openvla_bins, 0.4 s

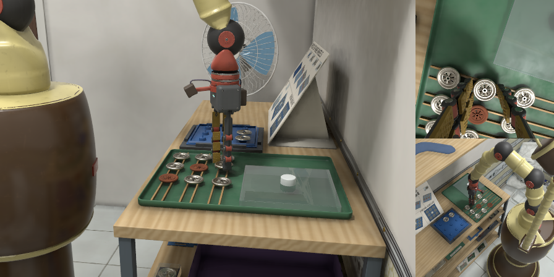R 39 46 1018, 0 96 30, 21 29 -93, 42. Camera 388, 0 -95 -30

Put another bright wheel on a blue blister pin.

138 89 158 128 112 123 63
